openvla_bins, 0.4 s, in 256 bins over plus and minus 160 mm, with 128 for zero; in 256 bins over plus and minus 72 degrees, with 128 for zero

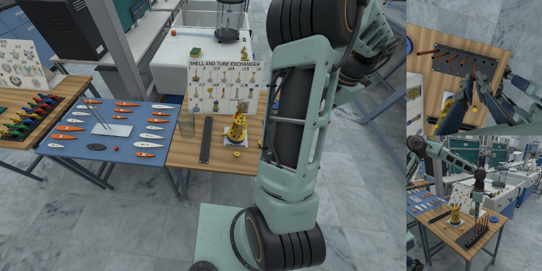R 440 -65 622, 0 58 81, 40 75 -54, 8. Base. Camera 705, 0 -59 -81

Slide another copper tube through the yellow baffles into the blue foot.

66 90 99 128 128 128 0 128 128 128
